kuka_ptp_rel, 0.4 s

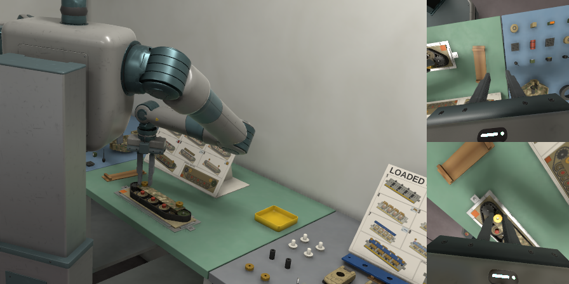R joints 53 20 -82 106 -125 94 72, 479 -27 856, 0 0 -100, 18 -98 0, 25. L joints 89 29 -115 88 -91 64 -149, 646 174 927, 0 0 -100, 48 88 0, 44. Torso joints 844. Base. Camera -1113 -695 1658, 91 24 -35, 29 -95 8

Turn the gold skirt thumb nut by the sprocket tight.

R: PTP_REL {A1 -1.77, A2 -0.28, A3 2.30, A4 0.19, A5 -1.36, A6 1.68, A7 10.90}
R: GRIP(0.3)
